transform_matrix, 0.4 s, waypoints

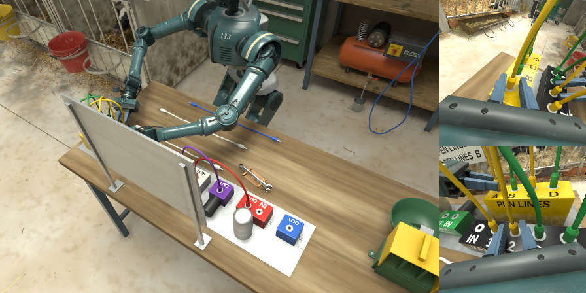R 643 -50 902, 70 60 -39, 65 -76 0, 27. L 724 61 937, 58 -72 -37, -78 -63 0, 25. Base. Camera 821 1050 1889, -34 -55 -76, -81 59 -6
right matrix: 0.296 0.652 0.699 0.643 0.253 -0.759 0.600 -0.050 0.921 0.000 -0.389 0.902; gripper: 0.027
left matrix: 0.235 -0.777 0.584 0.724 -0.291 -0.629 -0.720 0.061 0.927 -0.001 -0.374 0.937; gripper: 0.025
base: 0.000 0.000 0.000

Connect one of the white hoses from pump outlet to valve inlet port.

right matrix: 0.302 0.646 0.701 0.634 0.254 -0.763 0.594 -0.058 0.919 -0.001 -0.395 0.904
left matrix: 0.235 -0.777 0.583 0.717 -0.290 -0.629 -0.721 0.072 0.928 0.001 -0.374 0.939; gripper: 0.027
